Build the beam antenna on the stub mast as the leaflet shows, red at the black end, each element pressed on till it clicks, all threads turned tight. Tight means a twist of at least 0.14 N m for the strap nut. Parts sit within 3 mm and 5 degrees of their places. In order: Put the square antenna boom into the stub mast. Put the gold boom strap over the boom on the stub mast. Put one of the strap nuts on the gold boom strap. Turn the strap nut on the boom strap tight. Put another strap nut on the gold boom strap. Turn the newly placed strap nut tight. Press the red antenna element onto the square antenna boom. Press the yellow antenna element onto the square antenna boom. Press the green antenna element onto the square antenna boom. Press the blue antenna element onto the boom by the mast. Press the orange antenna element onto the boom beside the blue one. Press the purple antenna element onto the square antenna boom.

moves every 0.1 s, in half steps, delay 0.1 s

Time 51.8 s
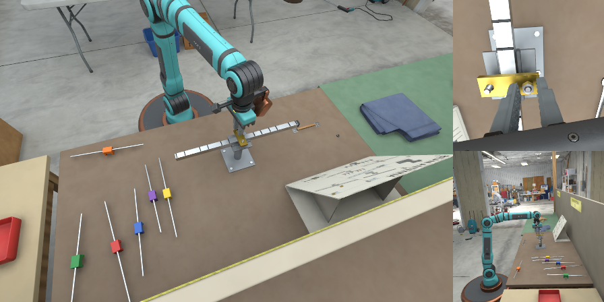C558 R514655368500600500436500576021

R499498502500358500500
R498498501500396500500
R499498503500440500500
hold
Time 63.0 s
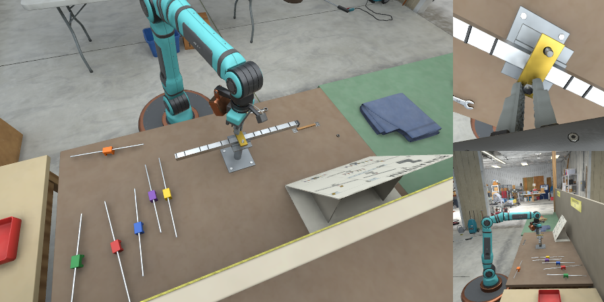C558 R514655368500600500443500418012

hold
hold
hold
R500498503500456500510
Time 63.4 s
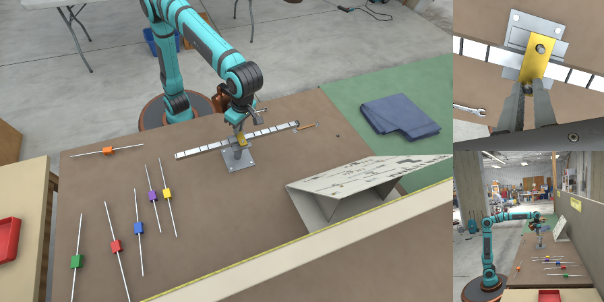C558 R514655368500600500433500426012

R500498503500410500509
R498498501500374500500
R498498501500360500500
R498498501500354500500
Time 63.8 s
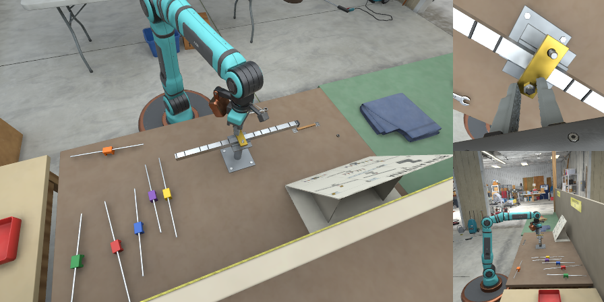C558 R514655368500600500473500404021

R498498502500352500500
R498498502500352500500
R500498502498352500500
R499498502498352499500
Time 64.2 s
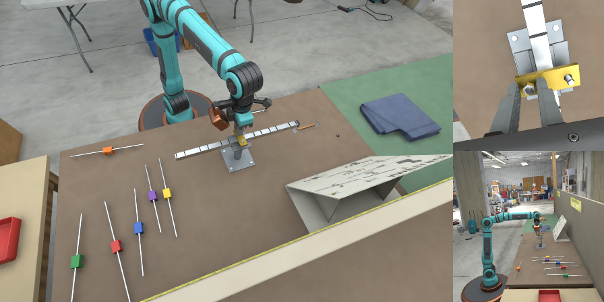C558 R514656368500600500550500413021

R499496502498352499500
R499496501500352500500
R498496501500352500500
R498498501500352500500
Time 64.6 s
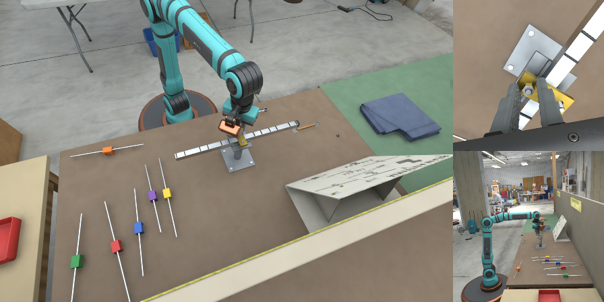C558 R514655368500600500597500476021

R498498502498352500500
R498498502498352500500
R498498501498352499500
R497498501500352500500
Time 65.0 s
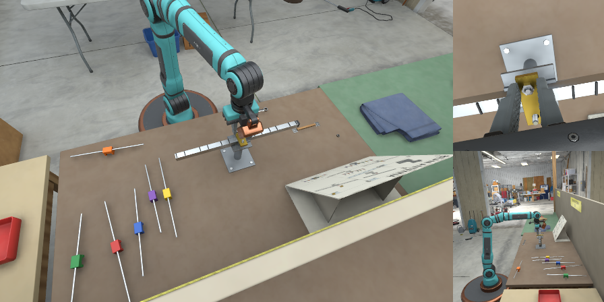C558 R514655368500600500585500553021

R499498502500352500500
R498498501500352500500
R498498501500352500500
R498498501500352500500
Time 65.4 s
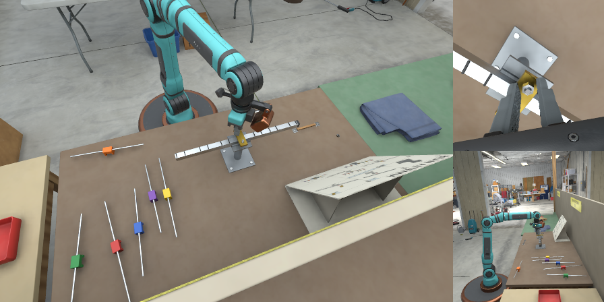C558 R514656368500600500520500598021

R498498502500352500500
R500498502500352500500
R499496502500352500500
R499496502500352500500
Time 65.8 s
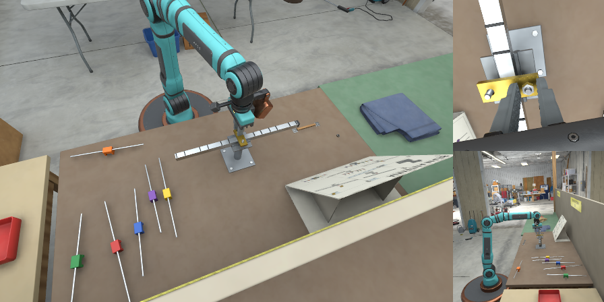C558 R514656368500600500452500588021

R499498502500360500500
R498498501500396500500
hold
hold
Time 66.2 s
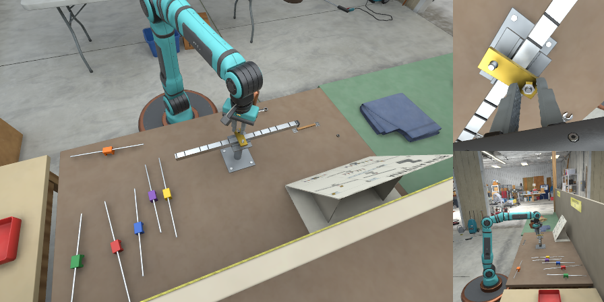C558 R514656368500600500405500532021

hold
hold
R498498502500498500479
hold
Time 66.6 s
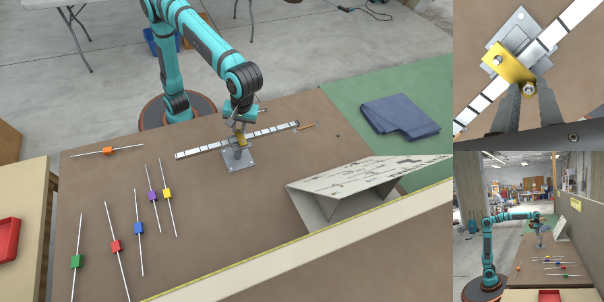C558 R514656368500600500402500521020

hold
hold
R498498502500508500500
R498498502500546500500
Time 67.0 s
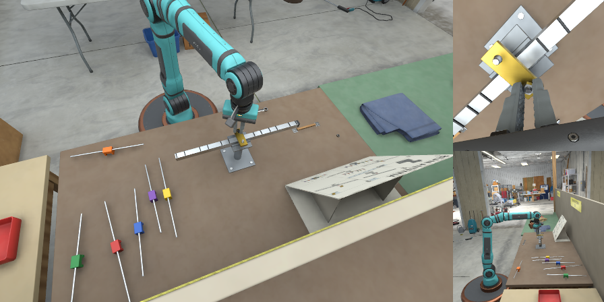C558 R514656368500600500402500520012

R498498502500588500500
R499498502500622500500
R498498501500640500500
R498498501500646500500
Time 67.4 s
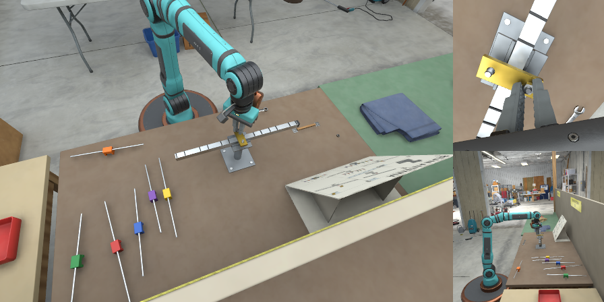C558 R514656368500600500421500562012

R499498501500648500500
R499498502500648500500
R499498502500648500500
R498498502500648500500
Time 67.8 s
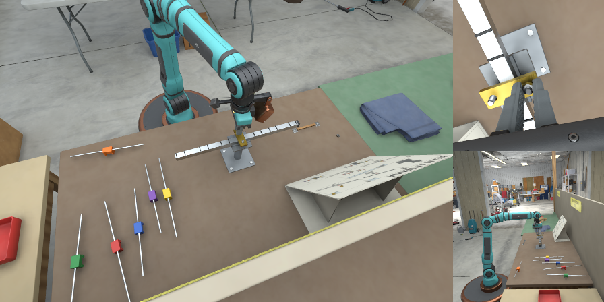C558 R514656368500600500490500599012

R498498502500648498500
R498498502500648498500
R499498503500648500500
R498498504500648500500
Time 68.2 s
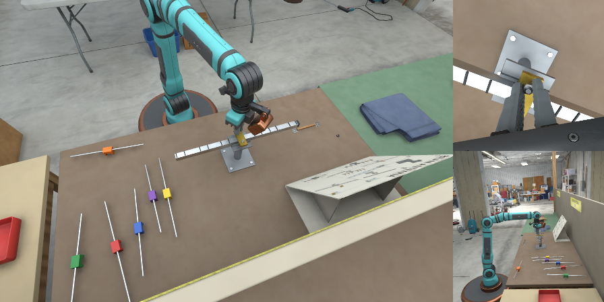C558 R514656367500600500572500570012

R499498504500648500500
R498498503500648500500
R499498504500648500500
R499498504500648500500
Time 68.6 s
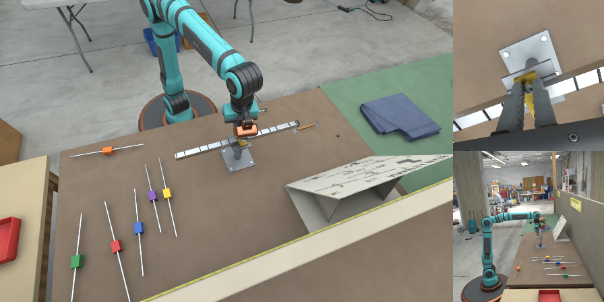C558 R514656367500600500600500496012

R498498504502648500500
R499498504502648500500
R499498503502648499500
R500498503502648499500
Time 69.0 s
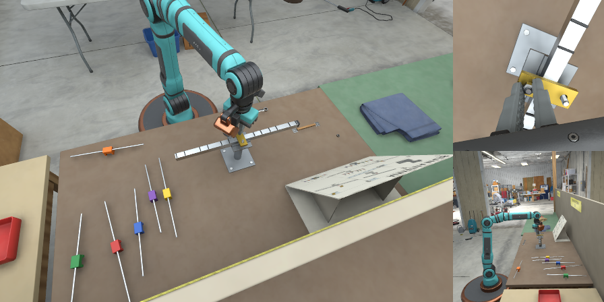C558 R514656367500600500567500426012

R500498503501648499500
R501498503500648500500
R501498503500648500500
R500498502500648500500
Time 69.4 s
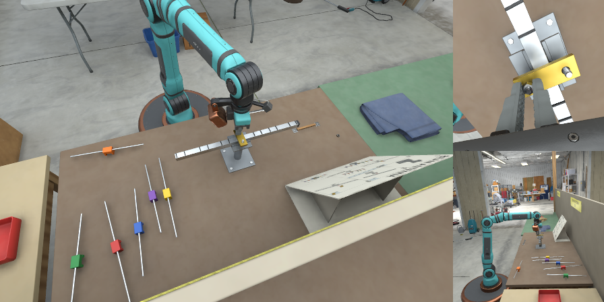C558 R514656368500600500493500400012

R500498502500642498500
R501498502499604498500
hold
R500498503502526499500
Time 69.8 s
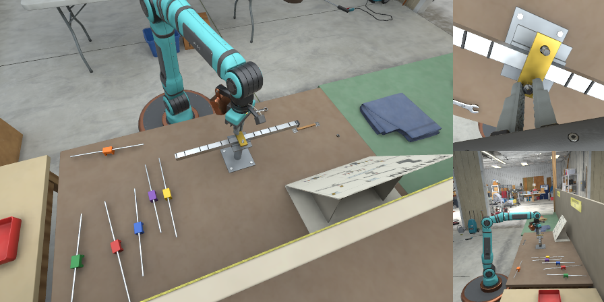C558 R514656368500600500436500423012

hold
hold
hold
R500498503500456500510
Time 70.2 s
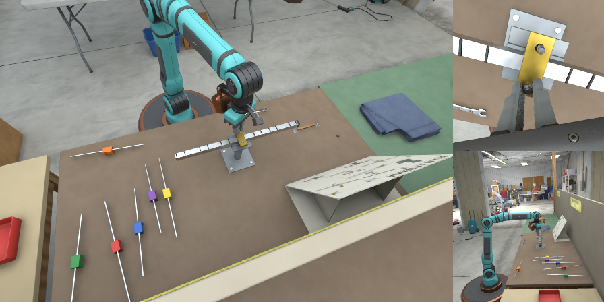C558 R514656368500600500433500426012

R500498503500410500509
R498498501500374500500
R498498501500358500500
R498498501500354500500
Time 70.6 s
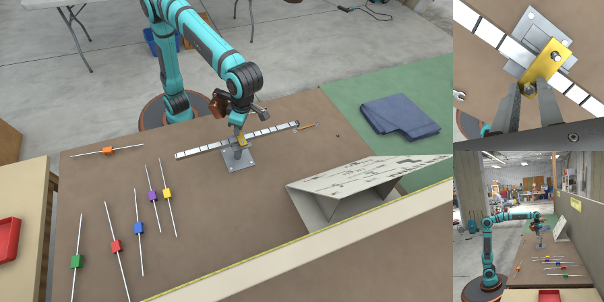C558 R514656368500600500481500402021

R498498502498352500500
R498496502498352500500
R500496502498352500500
R499496502500352500500
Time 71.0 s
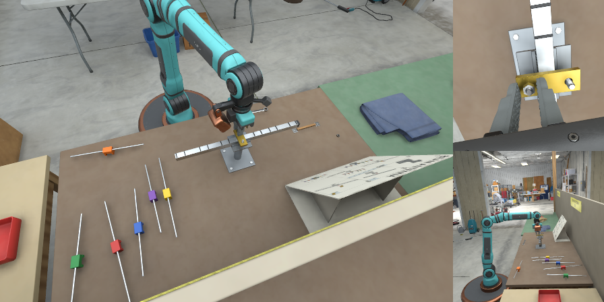C558 R514656368500600500558500418021

R499498502500352500500
R499498501500352500500
R498498501500352500500
R498498501499352498500
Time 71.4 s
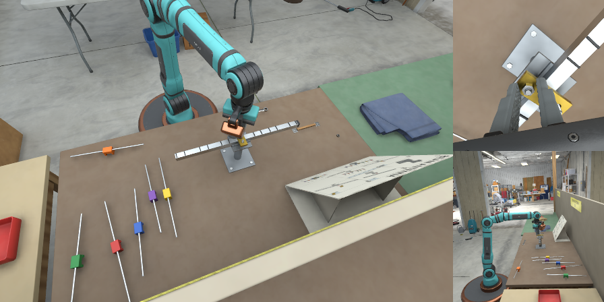C558 R514656368500600500599500485021

R498498500500352498500
R498498502500352500500
R498498501498352500500
R499498502498352499500
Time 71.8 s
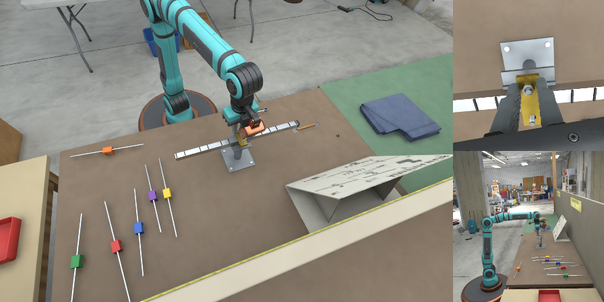C558 R514656368500600500579500561021

R499498502500352500500
R498496501500352500500
R498498501500352500500
R498498501500352500500
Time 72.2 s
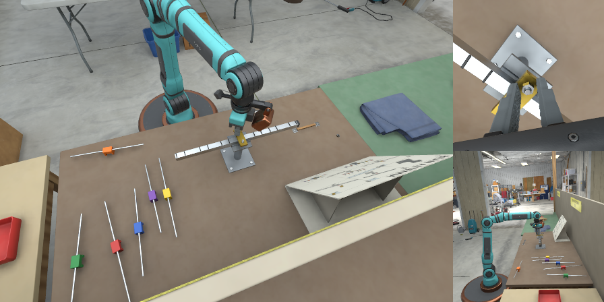C558 R514656368500600500521500598021

R498498502500352500500
R498498502500352500500
R499498502500352500500
R499496502500352500500
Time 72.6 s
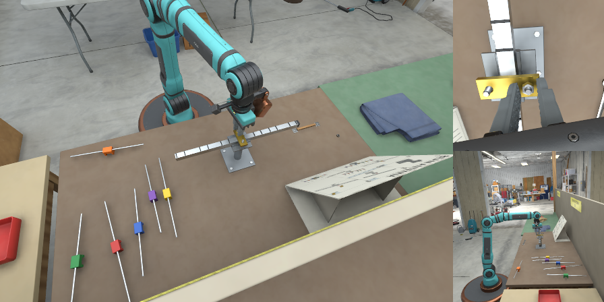C558 R514656368500600500436500577021

R499496502500360500500
R498498501500396500500
hold
R498498501500474500500
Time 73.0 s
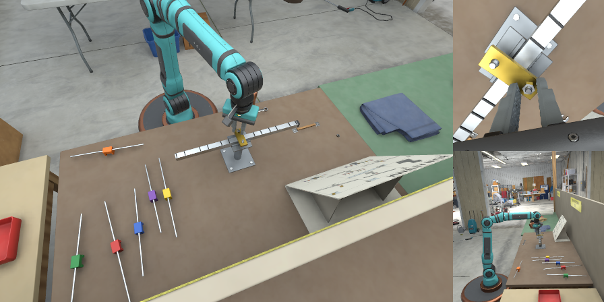C558 R514656368500600500403500525021

hold
hold
R498498502500500500479
hold
